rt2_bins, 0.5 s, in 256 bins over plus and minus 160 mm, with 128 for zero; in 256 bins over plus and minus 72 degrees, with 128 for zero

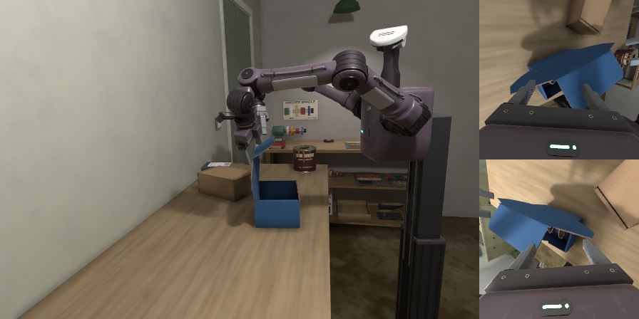R 564 -61 295, -7 50 -86, 27 -82 -50, 95. L 590 211 290, -13 -50 -86, -37 -78 51, 94. Base. Camera 544 1281 519, 9 -97 -23, -100 -7 -5

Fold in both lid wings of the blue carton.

0 149 154 119 129 126 137 35 138 128 121 128 126 121 36 128 128 128
